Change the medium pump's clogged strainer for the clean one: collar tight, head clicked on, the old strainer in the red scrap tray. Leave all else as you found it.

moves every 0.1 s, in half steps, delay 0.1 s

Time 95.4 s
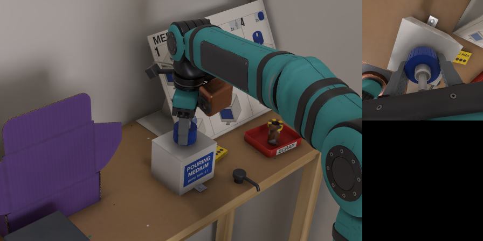C533 R512683515500600500525500597051

hold
hold
hold
R501498497500500500500
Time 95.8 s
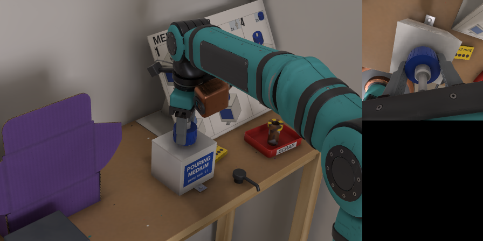C533 R512683515500600500532500595051

hold
hold
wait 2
R501496497500498500515
hold
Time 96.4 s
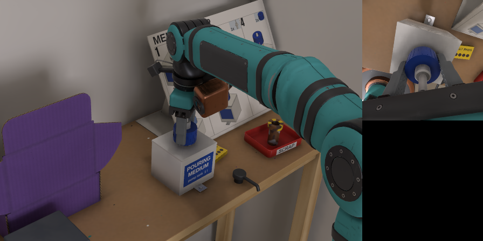C533 R512683515500600500532500595066

hold
hold
R499498496
hold
hold
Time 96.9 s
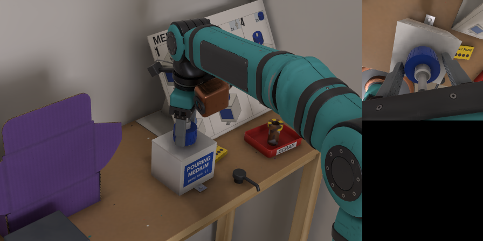C533 R512683515500600500531500595066

hold
R501460497500502500500
R501424497500492500500
R501388497500454500500
R508382497500412500500
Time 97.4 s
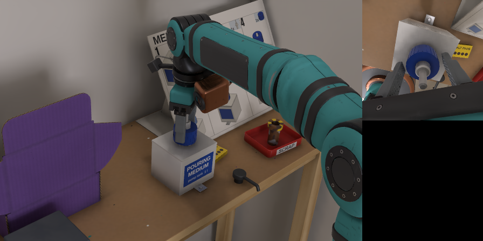C533 R512676515500600500529500596066

R534408495500384500500
R564440493500374500488
R591472488500376500500
R605486486502378501500
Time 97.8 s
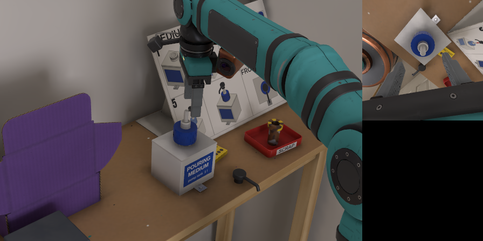C533 R521661514500600500458500591054

R606502486502378501500
R597518489500378500500
R582536490501376499500
R566554491502374499500
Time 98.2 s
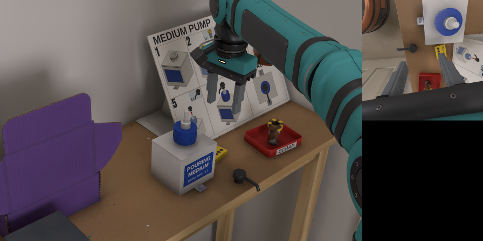C533 R536663512499600499413500550054

R551570492502370499500
R537588492502368500500
R524602495502370500500
R515616496502388500500
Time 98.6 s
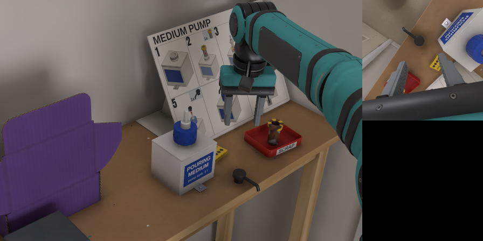C533 R544675512500600500403500477054

R508620496500414500500
R503612495500448500500
R501592496
R500556497
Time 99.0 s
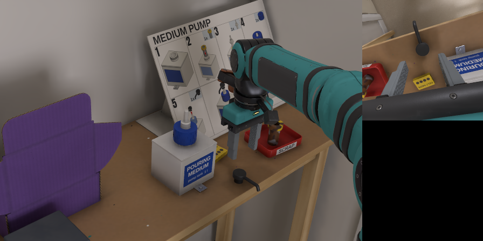C533 R545695511500600499424500435054

hold
R500504497
hold
hold
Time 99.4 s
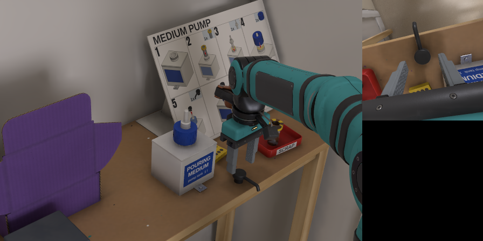C533 R545701511500600500425500433054

R500516497
R500534497
R500548497
R500548497
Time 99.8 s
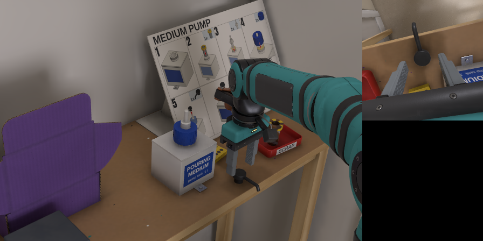C533 R545704511500600500425500434054

R501532499
hold
hold
hold
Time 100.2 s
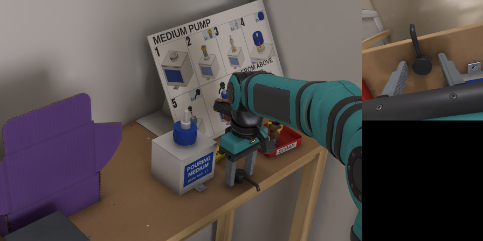C533 R545710511500600500425500434054

R500498497500500500464
hold
hold
hold
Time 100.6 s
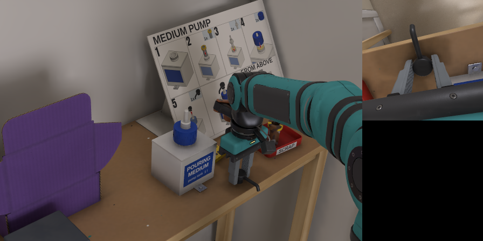C533 R545710511500600500425500434029

hold
hold
R500460497
R500420497
R500378497
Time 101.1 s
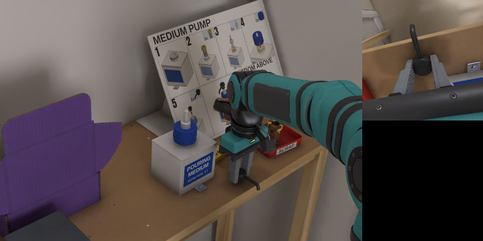C533 R545705511500600499425500434029

R499360499
R493354499
R487354499500500500500
R475356501
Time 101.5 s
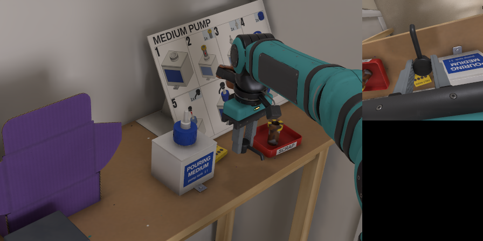C533 R544682511500600500425500434029

R460362502
R431386505
R403416507
R376450510
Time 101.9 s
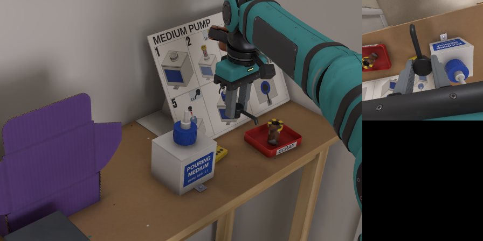C533 R535662512500600500425500434029

R367478510
R384504509
R414520505
R451522503
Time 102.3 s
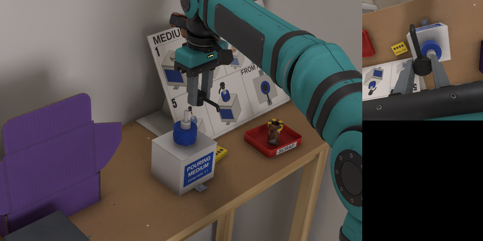C533 R515661515501600500425500434029

hold
hold
R500498497
hold
hold
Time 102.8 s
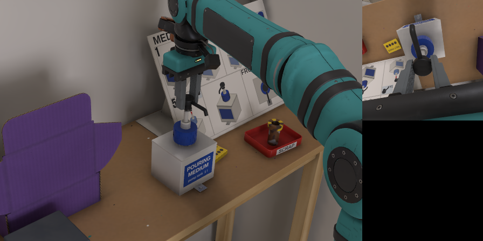C533 R512662515500600500425500434029

R500504497
R500510497
R500516497
R500516497
R500514497
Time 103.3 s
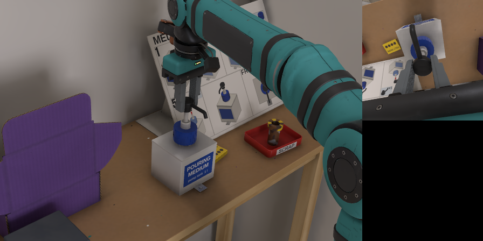C533 R512665515500600500425500434029

R500516497
R500518497
R500518497
R500522497
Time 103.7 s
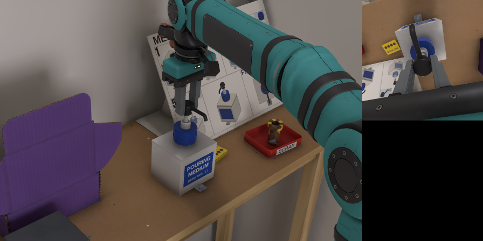C533 R512666515500600500425500434029

R500524497
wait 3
R500510497
R500504497
R500498497
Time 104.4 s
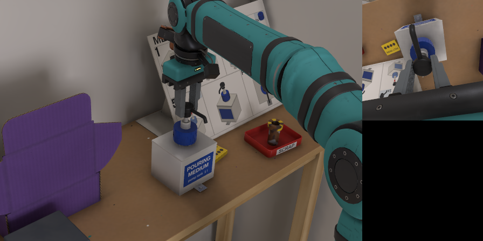C533 R512667515500600500425500434029

R500494497
R500492497
hold
hold
R500496497
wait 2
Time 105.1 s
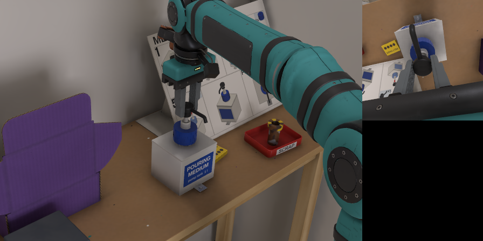C533 R512667515500600500425500434029

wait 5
R500498497500500500528
hold
hold
hold
hold
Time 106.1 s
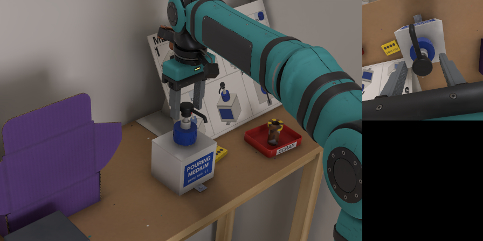C533 R512667515500600500425500434057

R500474497
R500438497
R500410497
R500404497
R500426497
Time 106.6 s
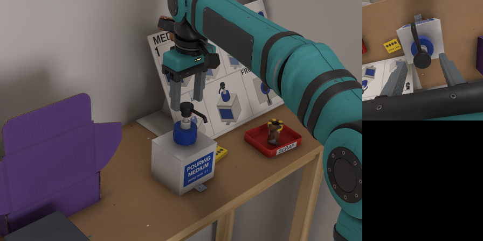C533 R512656515500600500425500434057

R500456497
hold
hold
hold
